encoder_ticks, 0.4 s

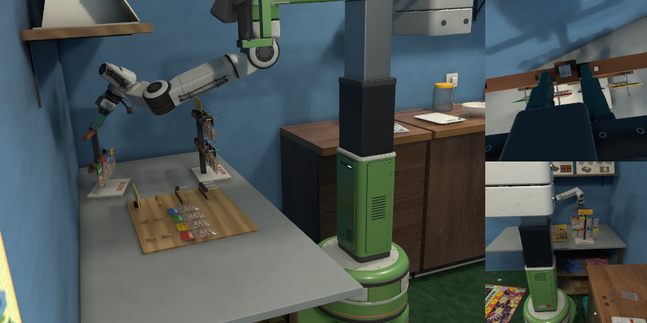R joints 3 67 66 76 -31 -84 -53, 893 -408 1079, 58 -16 -80, -26 -96 0, 35. Torso joints 547. Base. Camera 899 1550 1459, -29 -91 -29, -95 31 -6
2085,2810,2798,2918,1696,1096,1449,35,547,0,0,2048

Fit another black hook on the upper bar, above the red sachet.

2080,2814,2795,2944,1692,1073,1442,38,547,0,0,2048
